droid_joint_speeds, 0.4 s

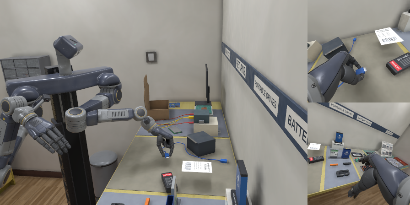R joints 43 59 -30 122 58 -99 35, 464 -164 261, 24 38 -89, 94 13 31, 96, tips 15 -12 123, 21 106 124, 4 106 125, -13 107 122, -28 104 102. L joints -53 83 102 124 -47 -52 -14, 454 308 58, 33 -17 -93, -46 -89 0, 8, tips 16 -31 124, 16 -62 126, 7 -45 63, -10 -43 56, -22 -42 51. Torso joints 560. Base. Camera 1323 -313 656, -80 52 -30, 56 83 -6

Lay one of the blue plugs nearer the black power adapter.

[0.00, 0.00, 0.00, 0.00, 0.00, 0.00, 0.00, 0.00, 0.000, 0.000, 0.000, 0.000, 0.000, 0.000, 0.000, 0.000, 0.000, 0.000, 0.000, 0.000, 0.000, 0.000, 0.000, -0.06, -0.27, 0.26, -0.02, 0.45, -0.01, -0.15, 1.00, 0.000, 0.003, 0.000, 0.000, -0.002, 0.000, 0.000, 0.000, 0.000, 0.000, 0.000, 0.000, 0.002, 0.003, 0.003, 0.000, 0.000, 0.000, 0.000]
